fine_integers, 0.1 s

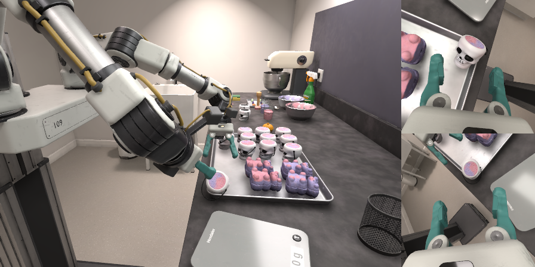R 512 -201 187, 23 73 -65, 80 -52 -30, 72. L 563 1 106, 4 -68 -74, -99 -12 6, 72. Camera 571 -617 412, -10 93 -37, 99 10 -1
51167,-20120,18689,-21725,-10026,-7437,7200,56335,88,10569,19061,-16498,6844,7200

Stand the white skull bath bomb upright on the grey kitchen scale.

51167,-20101,18684,-21717,-10035,-7410,7200,56440,442,9729,18296,-17299,5929,7200
